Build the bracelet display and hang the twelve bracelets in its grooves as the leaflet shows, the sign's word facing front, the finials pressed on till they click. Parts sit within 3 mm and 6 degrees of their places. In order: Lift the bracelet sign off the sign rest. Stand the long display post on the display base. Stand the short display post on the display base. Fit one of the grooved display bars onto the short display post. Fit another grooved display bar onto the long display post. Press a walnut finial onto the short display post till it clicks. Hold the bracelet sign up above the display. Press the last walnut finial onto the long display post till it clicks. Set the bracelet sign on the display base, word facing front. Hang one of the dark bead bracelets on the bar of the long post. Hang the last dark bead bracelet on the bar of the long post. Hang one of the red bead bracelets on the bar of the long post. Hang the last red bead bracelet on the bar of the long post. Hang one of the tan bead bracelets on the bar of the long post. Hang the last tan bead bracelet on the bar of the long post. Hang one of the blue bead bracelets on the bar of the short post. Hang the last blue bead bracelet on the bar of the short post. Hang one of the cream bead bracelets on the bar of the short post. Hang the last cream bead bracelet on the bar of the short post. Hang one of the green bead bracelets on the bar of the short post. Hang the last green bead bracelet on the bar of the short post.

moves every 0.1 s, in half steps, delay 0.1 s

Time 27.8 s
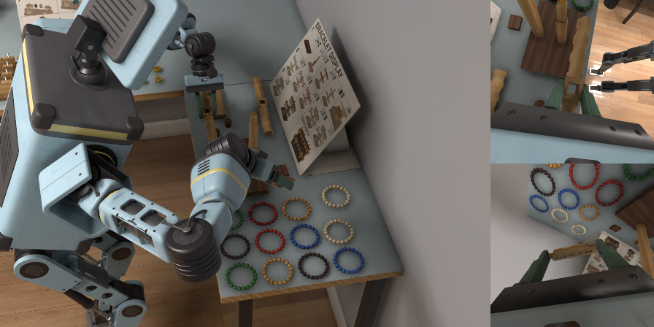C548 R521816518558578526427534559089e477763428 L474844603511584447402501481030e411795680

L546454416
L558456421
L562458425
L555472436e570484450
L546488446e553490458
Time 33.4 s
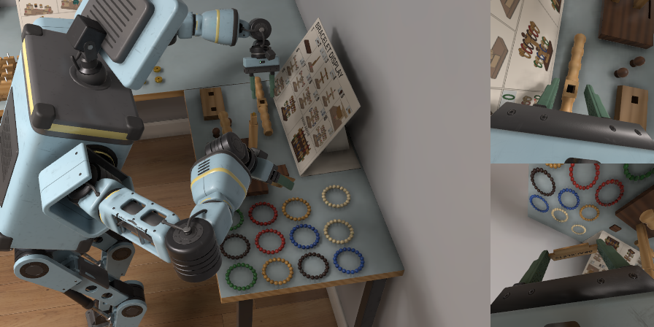C548 R521816518558578526427534559089e477763428 L517859646508584446401500486049e438802661

hold
L500514500
L500530500
L500544498
L500546498
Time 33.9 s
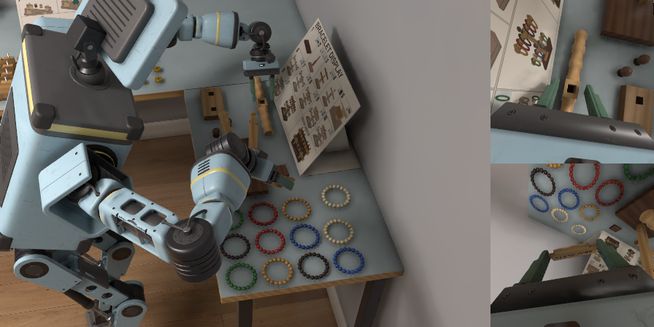C548 R521816518558578526427534559089e477763428 L517865646508584447401500486049e439805660

L500536500
L500524500
L500512500
hold
hold
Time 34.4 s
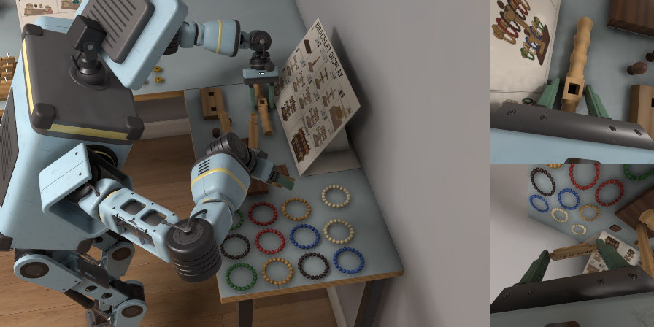C548 R521816518558578526427534559089e477763428 L517871646508584447401500486049e440808658

L500500500500500500469
hold
hold
hold
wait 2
L500488500
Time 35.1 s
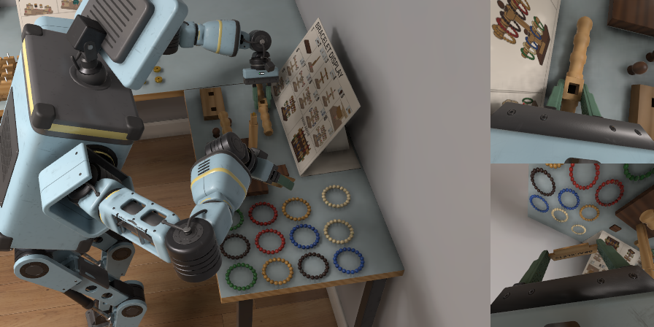C548 R521816518558578526427534559089e477763428 L517871646508584447401500486030e440808658

L500468500
L504440496
L507414487
L514404469
L524410448e512454499
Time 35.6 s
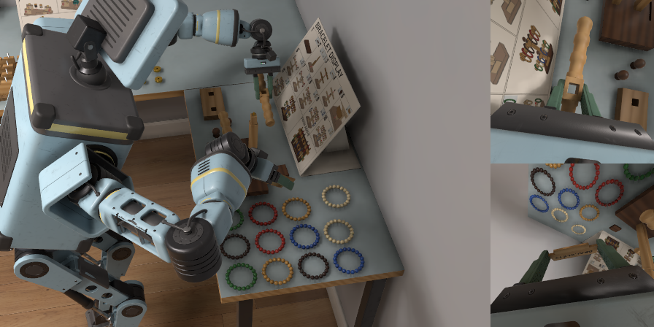C548 R521816518558577526427534559089e477763428 L519854643508584447401500486030e438800662

L525420432500498500500
L516426423
L504428417
L492430416498498500500
L484432417
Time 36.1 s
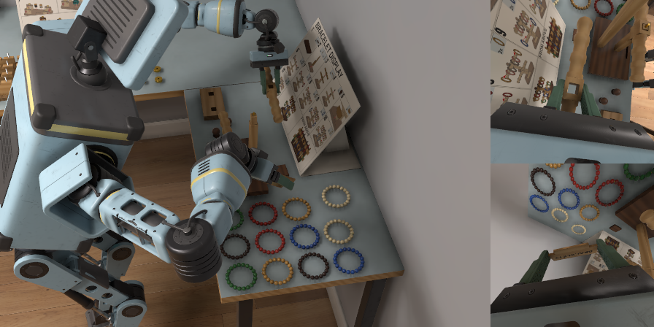C548 R521816518558577526427534559089e477763428 L522833622509584447401500484030e441791661

L478432419498498500500
L474432418
L474432418
L473434416500498500500
L473434416
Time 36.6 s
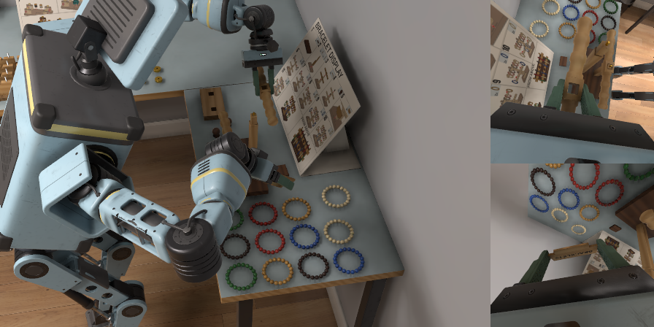C548 R521816518558578526427534559089e477763428 L515815600510584447402501482030e441783661

L474436418e513460483
L474438418498498500500
L476464430
L484508449
L492536471
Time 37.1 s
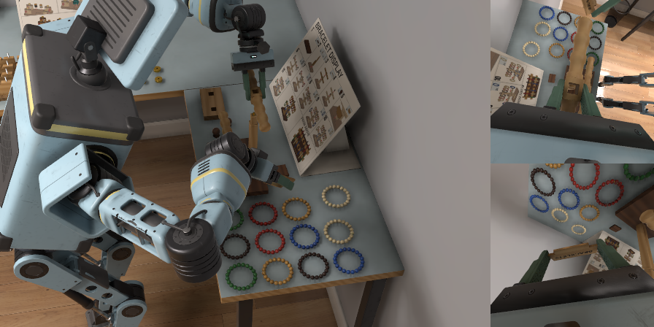C548 R521816518558577526427534559089e477763428 L509805580511584447402501481030e445777656

L497536488
L500520498
hold
L500502502
hold
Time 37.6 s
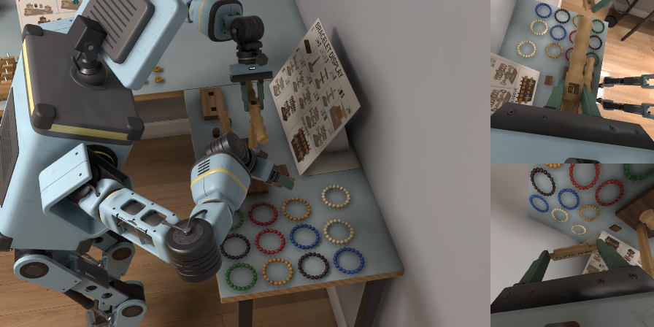C548 R521816518558578526427534559089e477763428 L509810579511584446402501481030e445779657

hold
hold
L500506500
L500514500
L500518502
L500516502
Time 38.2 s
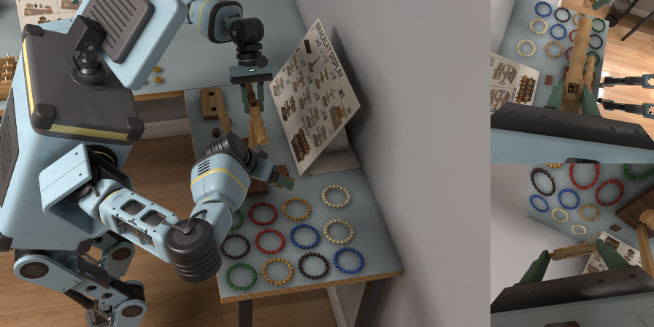C548 R521816518558578526427534559089e477763428 L509813579511584446402501481030e445781657

L500516500
L498514500
L500508500
hold
hold
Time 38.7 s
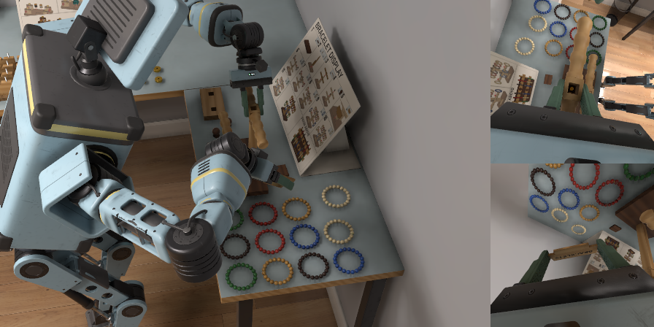C548 R521816518558578526427534559089e477763428 L509816579511584446402501481030e445782657

hold
L498514500
L498526500
L500530500
L500524500
L500516500
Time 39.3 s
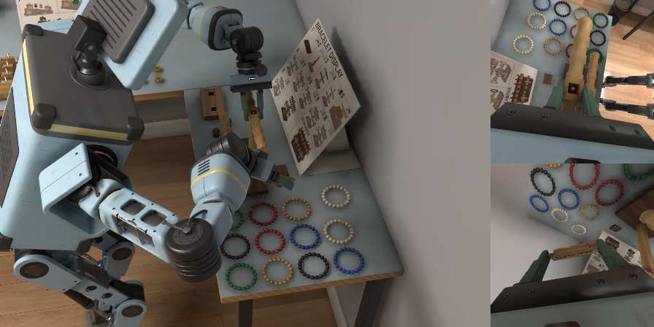C548 R521816518558578526427534559089e477763428 L509821579511584447402501481030e444785657

L500506500500500500516
hold
hold
hold
L500496500
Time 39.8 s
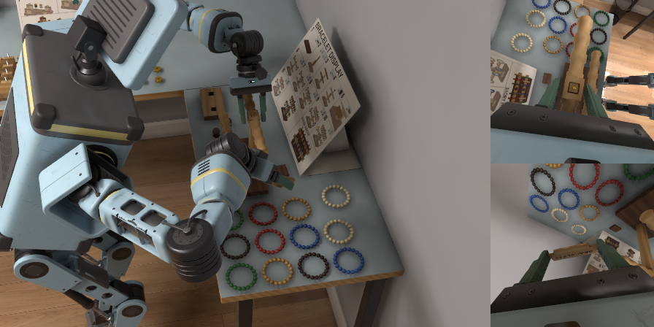C548 R521816518558578526427534559089e477763428 L509822579511584447402500481046e444786657

L499482508
L496462520
L489448545502496500500
L483448569502492500500e461468539
L477470590500488502500
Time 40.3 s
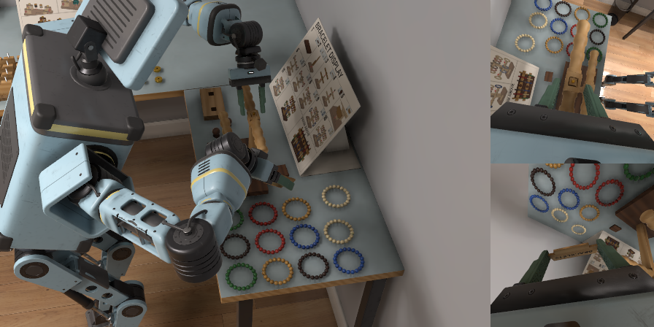C548 R522816518558577526427534559089e477763428 L507814586512584447402501479046e439781663

L472492600500484502500
L470506603502482502500
L470508603502478502497
L467512593502472502500
L466514581502468502497
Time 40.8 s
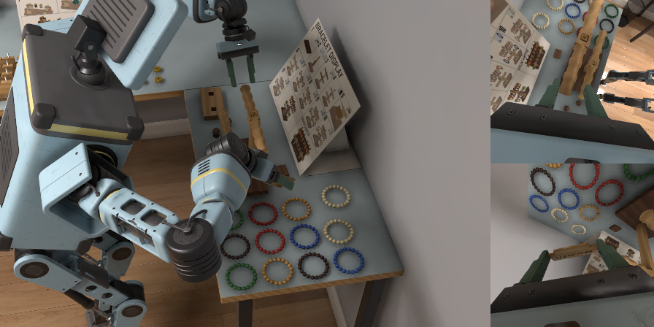C548 R521816518558578526427534559089e477763428 L499813613520585451408500462043e420782677

L468516557504464502500
L473522536504464502497e446494522
L476544522502466502500
L479570516502468502500
L485596511502478502500
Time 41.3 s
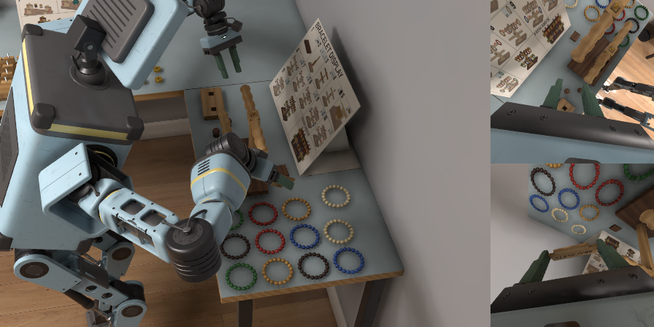C548 R521816518558577526427534559089e477763428 L492821625533586462425500434037e406784683

L492604507500488500500
L496608502500494500500
L498606500e502532498
L500596498
L500580498
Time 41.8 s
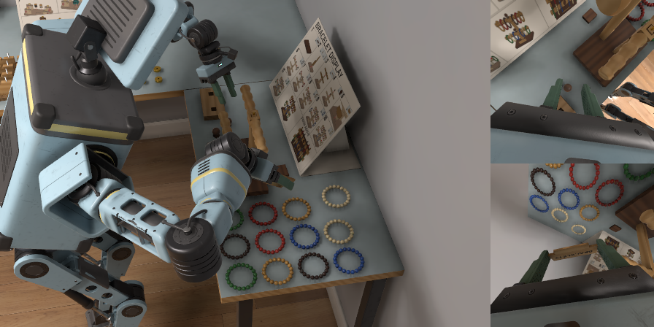C548 R521816518558578526427534559089e477763428 L490849626536587466431500428037e404793683

L500556500
L500536502
L500516500
hold
hold
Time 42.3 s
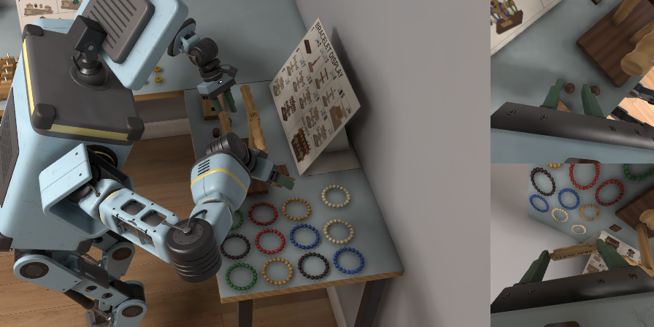C548 R521816518558577526427534559089e477763428 L490860626536587466430501428037e405797682

L500500500
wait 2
L500512500
L500526500
L500540500
L502544502
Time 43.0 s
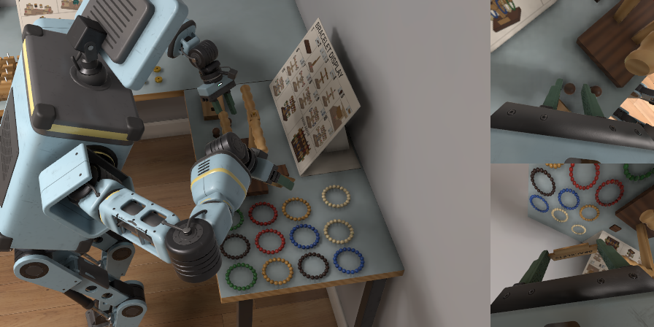C548 R521816518558578526427534559089e477763428 L490864626536587466430501428037e406799682

L500534502
L500520500
L500510500
hold
hold
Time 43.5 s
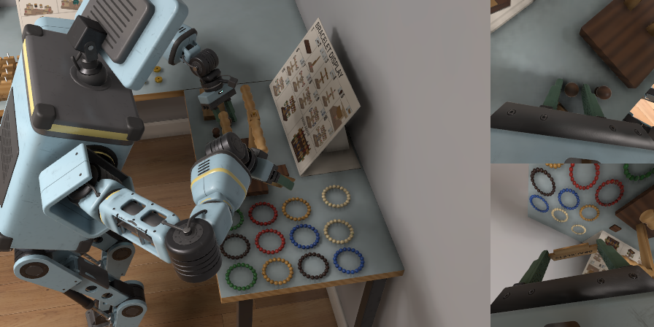C548 R521816518558578526427534559089e477763428 L490870626536587466430501428037e406801681

L500500502502500500475
hold
hold
hold
L500496498
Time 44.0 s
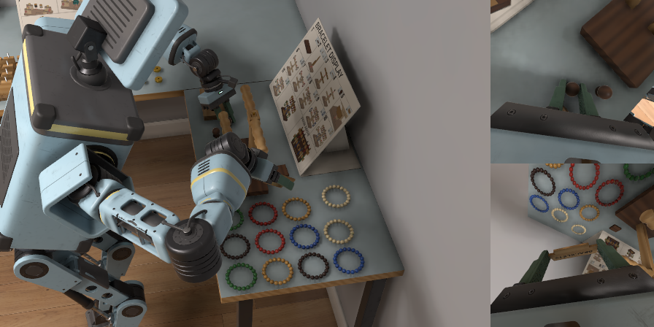C548 R521816518558578526427534559089e477763428 L490871626536587466430501428024e406801681

L500482500
L500462500e498478504
L500434500
L500410498
L499400490
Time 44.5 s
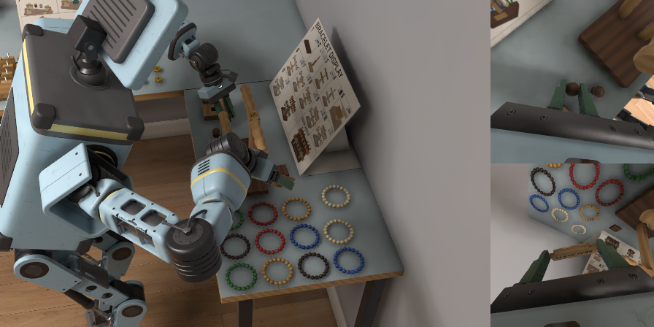C548 R521816518558578526427534559089e477763428 L490860626537587467431501428024e405795682

L500404476
L500416454
L501430432e539470489
L501448416
L503462408
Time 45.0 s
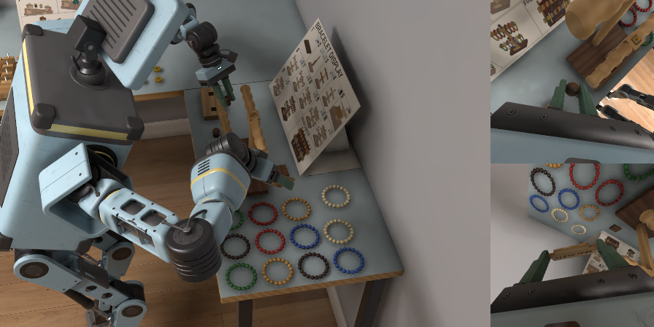C548 R521816518558578526427534559089e477763428 L490837614537587466431501428024e412788681

L502470402498500500500
L504476399
L508482401e577486452
L511488403e576486446
L510500417e564496449
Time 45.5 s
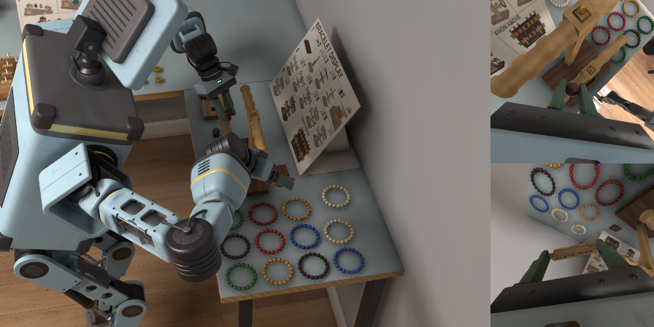C548 R521816518558578526427535559089e477763428 L492830588536587466431501428024e432785669

L509514435e547506460
L505522465
L501520488
L498512500
L498506502
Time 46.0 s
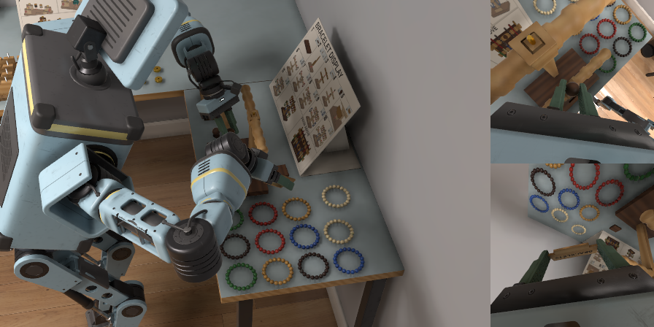C548 R521816518558578526427534559089e477763428 L494834576537587466431501428024e439787663

hold
hold
hold
L502506500
L502512500
L502516500
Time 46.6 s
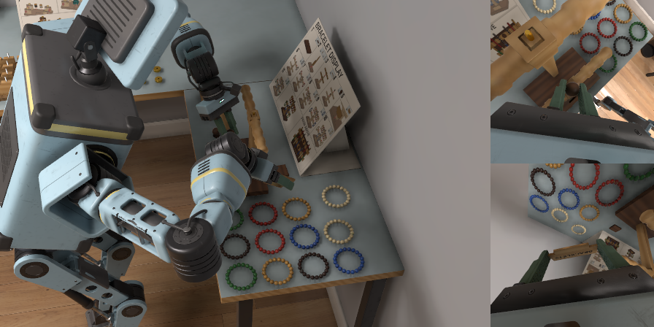C548 R521816518558578526427534559089e477763428 L494835576537587466431501428024e439788663

L500514500
L500516500
L500516500
L500518500500500500500
L500522500
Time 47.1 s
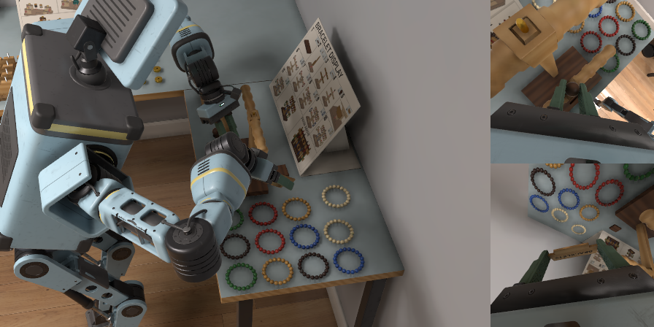C548 R521816518558577526427534559089e477763428 L494838576537586465431501428024e438789664

hold
hold
L498514502
L498506502
L500500500
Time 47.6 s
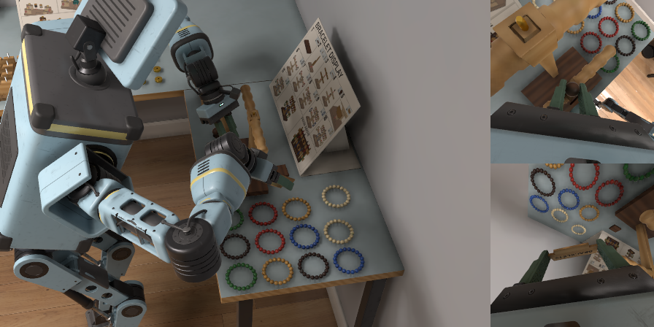C548 R521816518558578526427534559089e477763428 L494838576538586465431501428024e438790664

L500492500
hold
hold
L500498500
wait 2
L500502500
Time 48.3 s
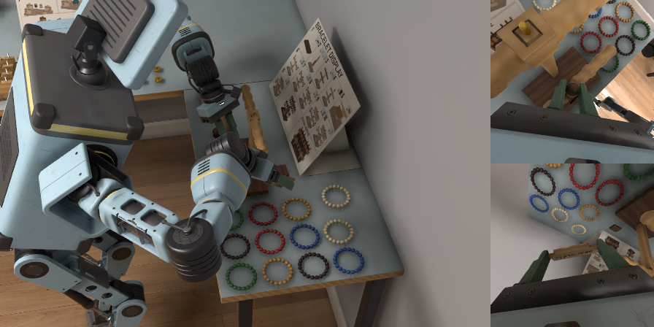C548 R521816518558577526427534559089e477763428 L494837576537586466431501428024e438789664

L500508500
L500510500
L500508500500500500514
hold
L500506500
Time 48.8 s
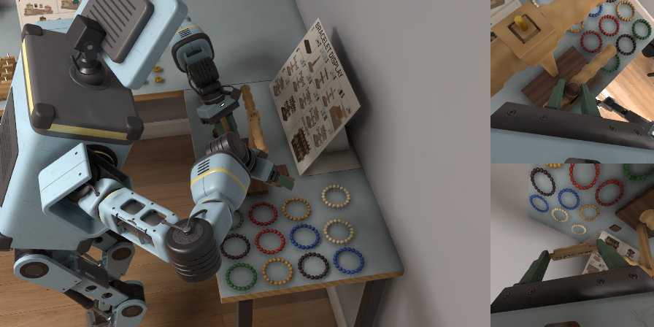C548 R521816518558578526427534559089e477763428 L494839576537586466431501428038e438790663

hold
L498500500
L494486504
L489468513e489476513
L474454530e470468528
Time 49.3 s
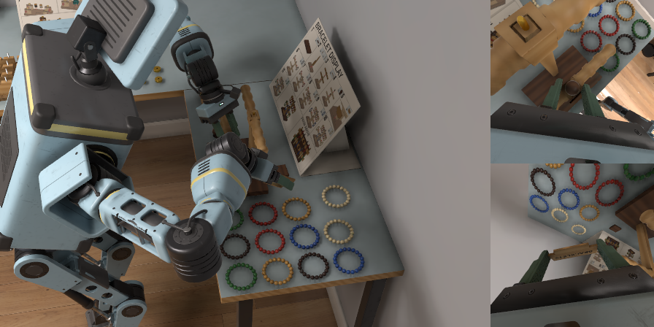C548 R522816518558578526427534559089e477763428 L493835577537586466431501428038e437788665

L460456549e447474546
L449482566e428490554
L446514576e414508557
L450530582e406514553
L460536585e403518546
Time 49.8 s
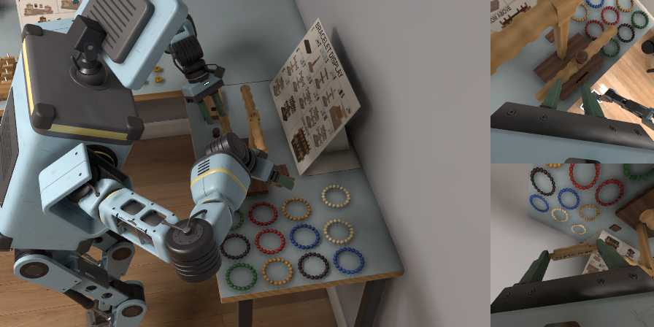C548 R521816518558578526427534559089e477764428 L480833595537586466431501428038e417786678

L487534585e418514532
L510540583e441512519
L521564563e469520508
L519580539
L509584517
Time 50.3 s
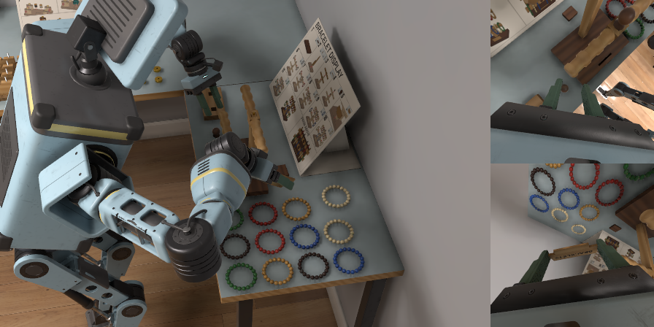C548 R521816518558578526427534559089e477763428 L481848614536586465430501428038e404791683

L502570506
L500550500
L500530500
L500514500
hold
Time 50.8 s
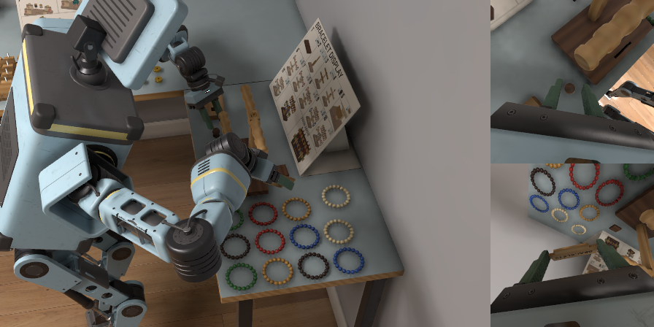C548 R521816518558578526427534559089e477763428 L481860614537587466430501428038e404797682

hold
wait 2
L500512500
L502528500
L500540500
L500544500
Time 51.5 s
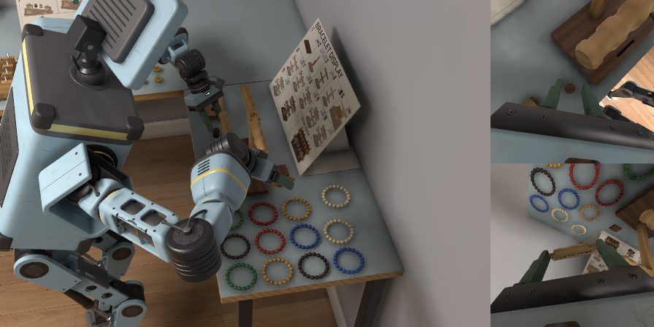C548 R521816518558578526427534559089e477763428 L481864614537587466430501428038e405799682

L500536500
L502522500e508504497
L502510500
L500502500
hold
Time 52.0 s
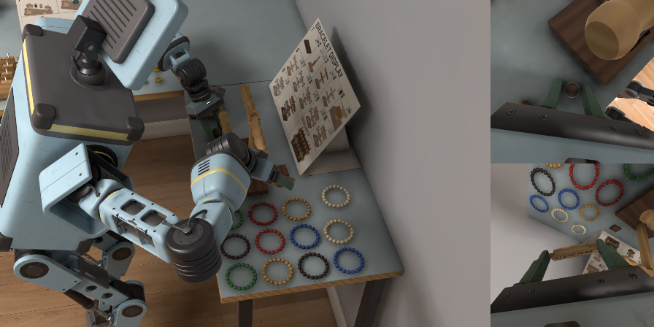C548 R521816518558577526427534559089e477763428 L481871614537587466430501428038e406801681

hold
L500500500502500500474
hold
hold
hold
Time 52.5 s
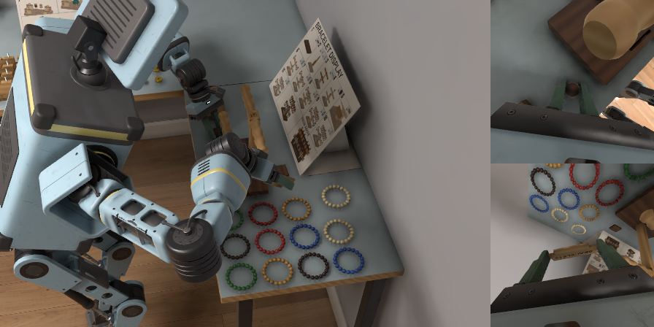C548 R521816518558578526427534559089e477763428 L481871614537587467430502428024e406801681

L500498500
L500480500
L500458500
L500430502
L498408500
L500396498e493454509
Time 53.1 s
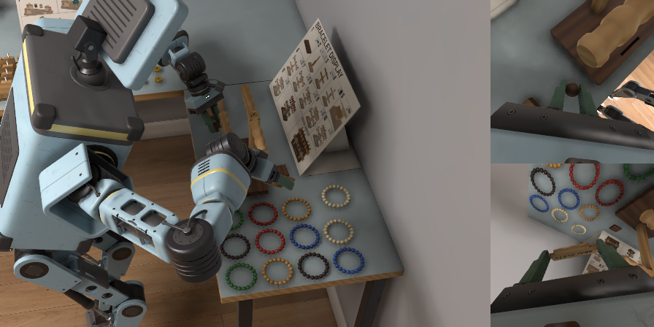C548 R521816518558578526427534559089e477763428 L481859614537587467431502428024e404795683

L498394496e498452504
L495394490
L495396482
L506404471
L519412456
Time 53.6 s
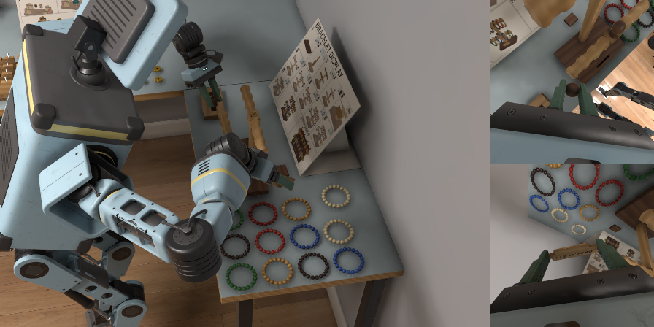C548 R521816518558578526427534559089e477763428 L480831612537587466431502428024e406784683

L540426443e568462475
L555440436498500500500e583464461
L565454431e588468451
L569462430
L571460430
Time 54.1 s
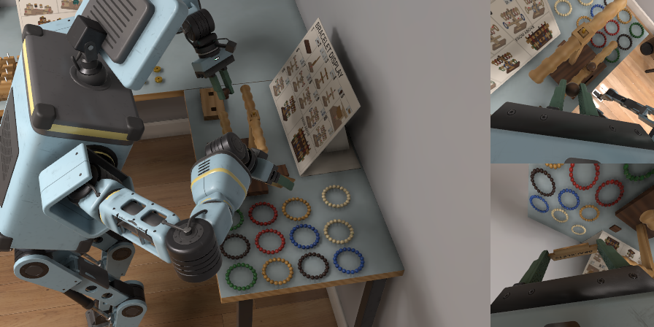C548 R521816518558577526427535559089e477763428 L493814595536587465430500428024e428775672

L569468432
L564478441
L550494452
L528508472
L509518491
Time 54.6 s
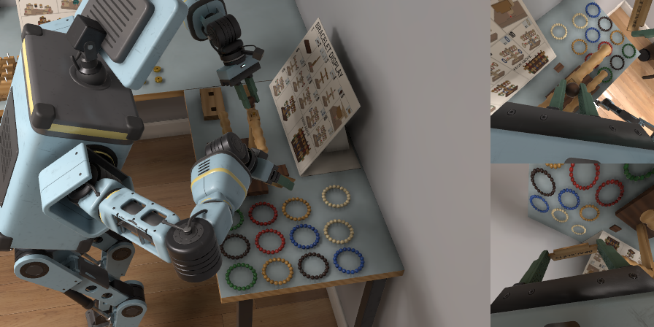C548 R522816518558578526427534559089e477763428 L509808580536587466430501428024e443773658

L500514500
hold
L500502500
hold
hold
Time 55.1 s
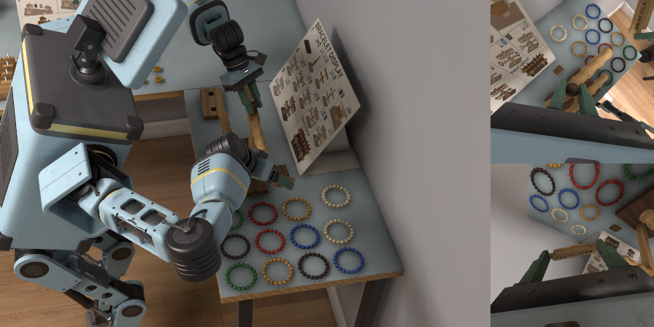C548 R521816518558578526427534559089e477763428 L510811579537586465431501428024e443774658

hold
L500504502
L500508502
L500512500
L502514500
L500516500
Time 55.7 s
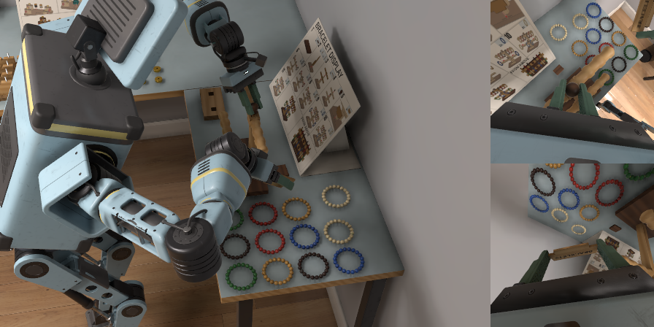C548 R521816518558578526427534559089e477763428 L510812579537586465431501428024e443775658

L500516500
L500516500
L500520502
hold
hold
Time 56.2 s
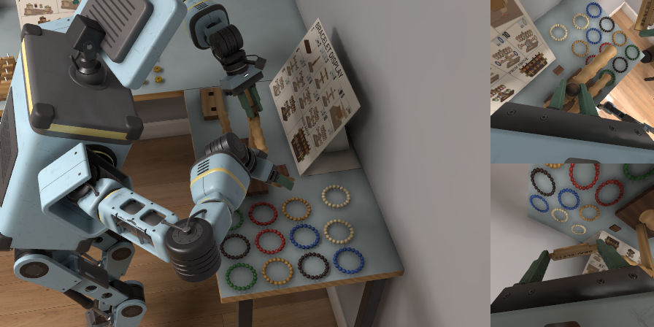C548 R521816518558577526427534559089e477763428 L510814579538586465431501428024e443776659

L500512500
L500504500
L500496500e500486498
L498490500e500484498
L498488500e500496500
hold
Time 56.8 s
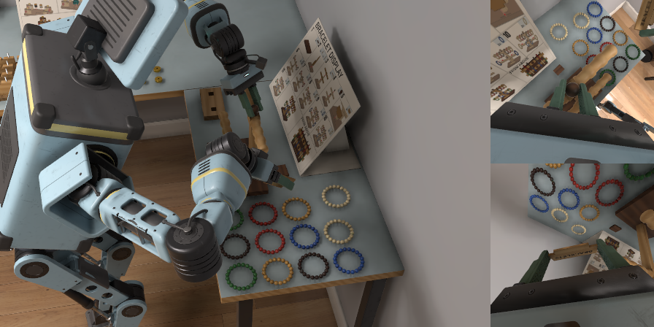C548 R522816518558578526427534559089e477763428 L510813580537586466431501428024e443775658

hold
hold
hold
L500502498
L500506498
L498510500
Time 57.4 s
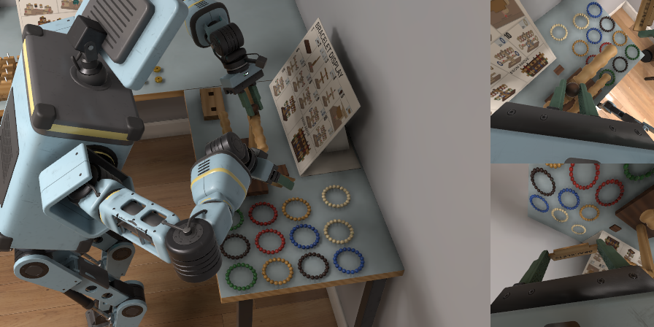C548 R521816518558577526427534559089e477763428 L510813579537586466431501428024e443775658

L498510500498500500514
hold
hold
hold
L500498502
L494482506
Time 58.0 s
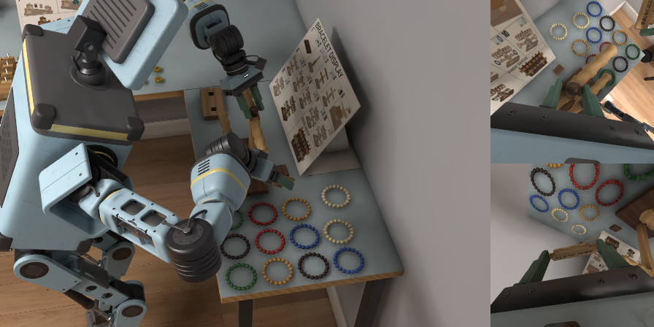C548 R521816518558578526427534559089e477763428 L510814579537586465431501428038e443776659

L491462511500502500506
L487452511498512494500
L487454511493522489513
L489466509489528485500
L492478507489532483520
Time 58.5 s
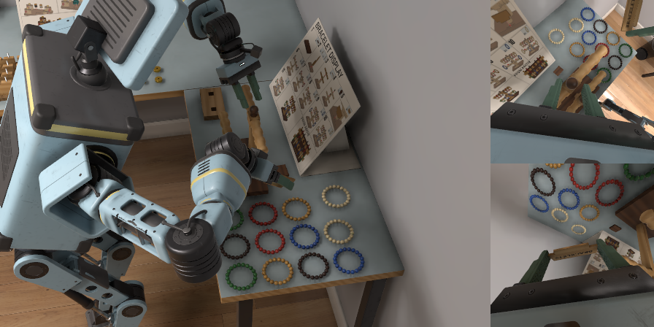C548 R521816518558577526427534559089e477763428 L507804582538583458423503436043e438775664

L494488504489532483500
L496490502489532483507e479522520
L496490502489532483500e483524515
R498500502 L496490502488532481507
R493494517498496498500 L494494502488532481500
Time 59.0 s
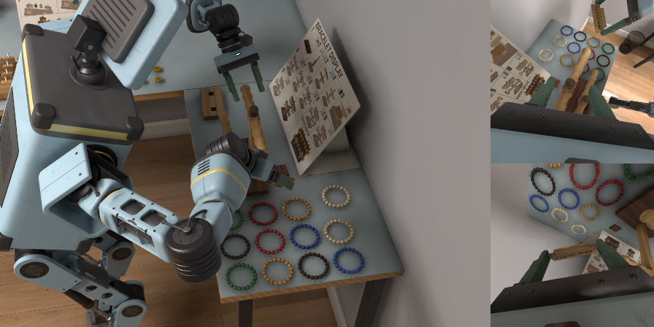C548 R521816518558578526427534559089e477763428 L506801583535571439409512461071e433782668

R485486537498490496500 L494494502491532483507
R471476564497482492500 L494496502491532483500
R460470583497476490500 L494496502489532483506
R455466594497474490500e530456570 L494494504489532483500
R455466596497474490500e526454578 L494494502488532481507
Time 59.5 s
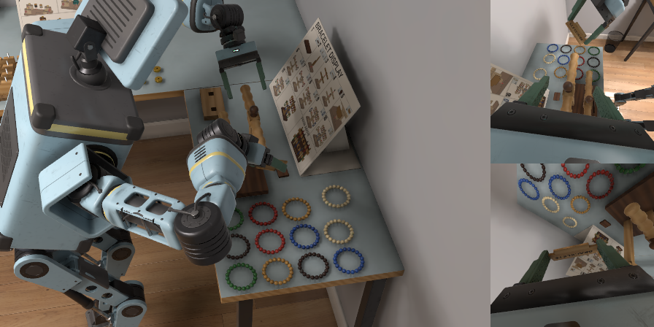C548 R514811533558575532422540547089e484755441 L504799584525560424404525488085e432791669

R457468596497476490500e524458582 L494496502488532481500
R459472597497480490500e523460588 L494496502489532483507
R462478599497482492500e520464597 L492496503491532483500
R466480599500484494500e514472597 L492496505491530483505
R471484589500488496500 L494494504491528483500
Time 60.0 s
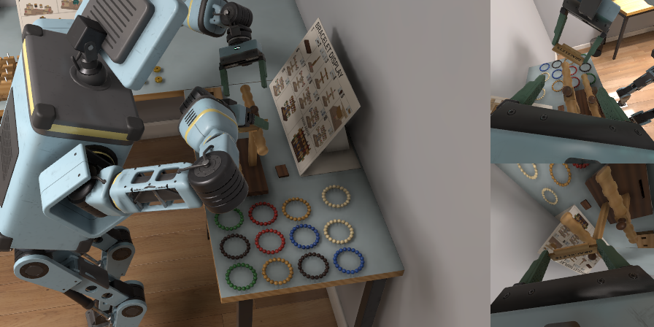C548 R503803559557571541418548530089e489745466 L502798585510549413410541513104e434798666

R478490574500492496500 L494498504491524487500
R486492553500494498500 L496496502493518490500
R490496531 L498498500498510494500
R495498512 L500500498500504498500
R498500504 L498500498500502500503
